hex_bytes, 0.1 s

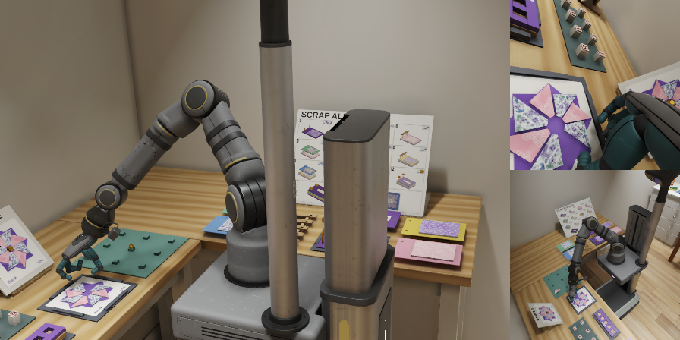R -448 707 1273, 6 100 1, -96 6 -26, 29, tips 13 11 91, 13 68 93, 5 37 62. Base. Camera 734, -2 34 94, 100 5 0

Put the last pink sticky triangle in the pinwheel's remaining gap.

6ED7E47DA7E87FB7D6A61800800800800800800800800800800800800
